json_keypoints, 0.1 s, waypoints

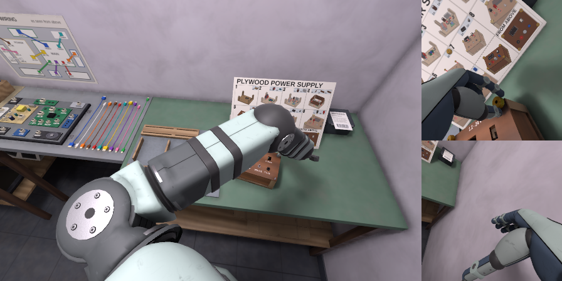R 332 -455 549, 0 0 -100, 100 0 0, 81, tips 13 -10 103, 18 89 104, 3 90 105, -11 90 102. L 637 158 96, 0 0 -100, -84 -55 0, 2, tips 3 -28 105, 24 -47 106, 5 -38 59, -9 -35 51. Base. Head 43 52. Camera 109 49 765, 45 42 -79, 69 -73 0
{"right": {"points": [331.9, -454.9, 669.0, 281.5, -454.6, 549.0, 382.1, -454.6, 548.9], "thumb": [12.5, -10.3, 103.3], "index": [17.8, 89.0, 104.3], "middle": [3.3, 89.6, 105.3], "ring": [-10.5, 89.9, 102.2]}, "left": {"points": [637.6, 158.0, 215.9, 628.3, 152.4, 95.9, 646.7, 164.4, 95.9], "thumb": [2.8, -28.0, 105.1], "index": [23.6, -47.3, 105.8], "middle": [5.1, -38.0, 58.9], "ring": [-8.6, -35.0, 51.4]}, "base": [0.0, 0.0, 0.000], "head": [0.757, 0.906]}

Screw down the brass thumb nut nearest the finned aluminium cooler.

{"right": {"points": [331.7, -454.2, 669.4, 281.4, -454.0, 549.4, 382.0, -454.0, 549.4]}, "left": {"points": [639.5, 158.4, 215.4, 627.3, 151.5, 95.5, 649.0, 165.9, 95.3], "thumb": [3.4, -25.0, 105.0], "index": [22.6, -52.3, 105.7], "middle": [5.1, -38.0, 59.0], "ring": [-8.6, -34.9, 50.8]}, "base": [0.0, 0.3, 0.000], "head": [0.747, 0.907]}
